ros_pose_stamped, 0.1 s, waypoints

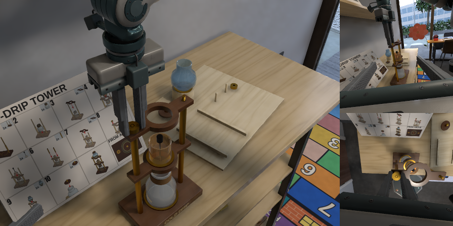R 554 135 1137, 0 0 -100, -26 -97 0, 26. L 484 358 1112, 19 -98 -10, -98 -19 0, 128. Camera 189 480 1611, 46 -59 -67, -78 -62 1
right_pose: {position: {x: 0.5538, y: 0.1351, z: 1.1371}, orientation: {x: -0.991, y: 0.132, z: -0.001, w: 0.001}}
right_gripper: {position: 0.0264}
left_pose: {position: {x: 0.4839, y: 0.3582, z: 1.1120}, orientation: {x: 0.572, y: -0.474, z: 0.517, w: 0.426}}
left_gripper: {position: 0.1280}

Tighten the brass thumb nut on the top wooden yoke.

right_pose: {position: {x: 0.5538, y: 0.1349, z: 1.1383}, orientation: {x: -0.983, y: 0.184, z: -0.002, w: -0.002}}
right_gripper: {position: 0.0002}
left_pose: {position: {x: 0.4845, y: 0.3576, z: 1.1119}, orientation: {x: 0.575, y: -0.478, z: 0.513, w: 0.423}}
